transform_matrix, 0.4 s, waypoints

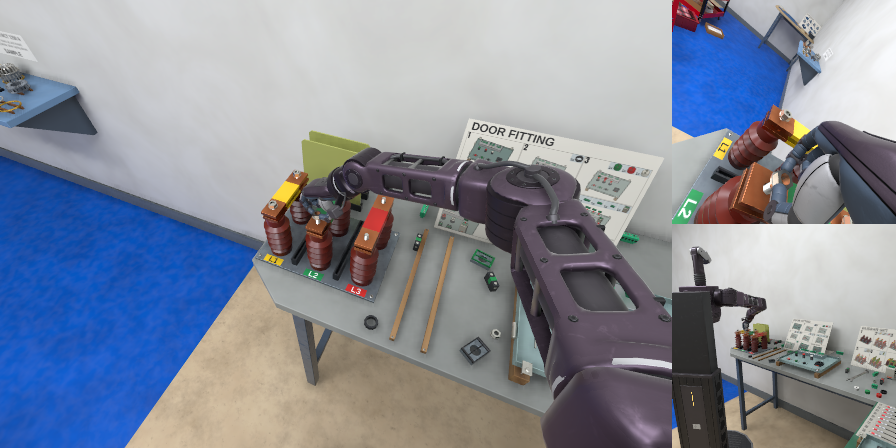R 620 -45 180, 3 4 -100, 70 71 5, 6, tips 15 25 90, 15 51 92, 6 38 53, -8 36 47, -18 35 43. Base. Head -9 49. Camera 129 -14 714, 65 -10 -75, -15 -99 0
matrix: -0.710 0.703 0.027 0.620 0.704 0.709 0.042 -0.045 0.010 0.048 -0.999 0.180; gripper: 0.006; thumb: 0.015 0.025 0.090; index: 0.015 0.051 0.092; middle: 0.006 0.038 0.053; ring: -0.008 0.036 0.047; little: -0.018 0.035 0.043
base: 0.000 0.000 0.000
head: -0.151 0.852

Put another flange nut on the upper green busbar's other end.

matrix: -0.710 0.704 0.028 0.620 0.704 0.709 0.042 -0.045 0.009 0.050 -0.999 0.176; gripper: 0.000; thumb: 0.015 0.032 0.088; index: 0.016 0.043 0.088; ring: -0.008 0.034 0.049
